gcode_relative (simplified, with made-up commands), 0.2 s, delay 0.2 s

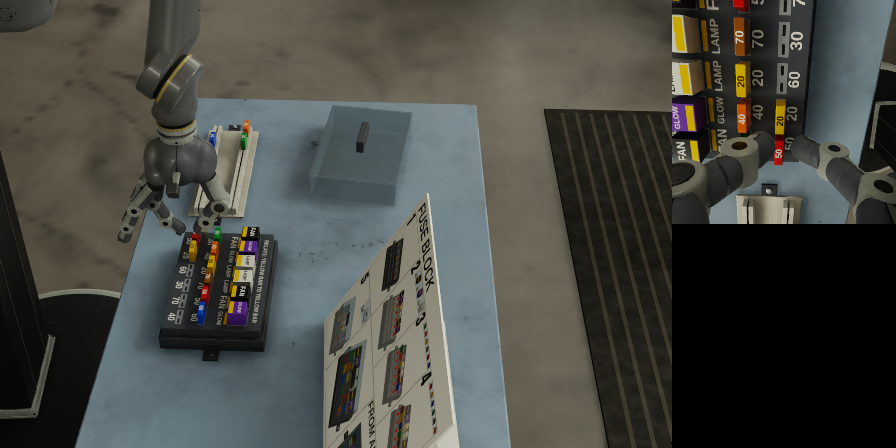R 380 -305 953, 0 -1 -100, -100 9 0, 12, tips 0 -19 175, 30 100 174, 0 16 177, -30 101 174. Camera 574 -1607 2027, 3 77 -64, 100 -4 0

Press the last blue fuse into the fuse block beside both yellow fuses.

G91 G1 X2.4 Y46.1 Z1.0 A0.0 B0.0 C0.0 S20.7
M100 (thumb) 0.0 -1.1 0.0
M100 (index) 0.0 4.3 -3.4
M100 (ring) 0.0 2.5 -2.2
